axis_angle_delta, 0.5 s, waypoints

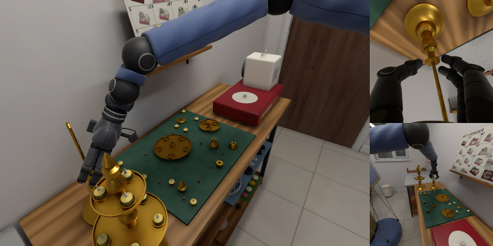R 881 18 942, 23 53 -82, -74 64 21, 40, tips 0 -32 176, 15 32 178, -15 28 177. Base. Camera 421 186 1373, 47 -67 -57, -84 -55 -5

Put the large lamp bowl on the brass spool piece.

position: -1.0 -1.6 1.6; rotation: -0.49 -0.86 -0.13 0.1; gripper: 4.1; thumb: 0.0 0.0 0.0; index: 0.0 -0.1 0.0; middle: 0.0 0.3 0.0
base: 0.0 0.0 0.0
